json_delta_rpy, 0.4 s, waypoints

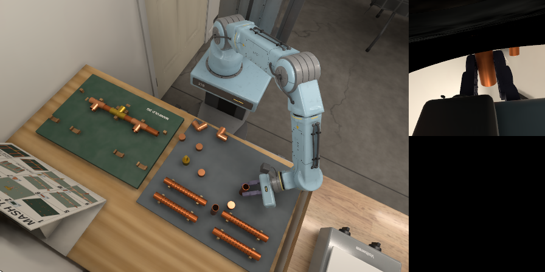R 548 304 43, 46 -78 -42, 86 51 0, 20. Base. Camera 873 254 883, -45 -17 -88, -46 89 7

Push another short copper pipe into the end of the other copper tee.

{"arm": {"position": {"x": -0.7, "y": -6.1, "z": 8.1}, "rotation": {"roll": 0.7, "pitch": 0.2, "yaw": -2.0}, "grip": 0.00}}
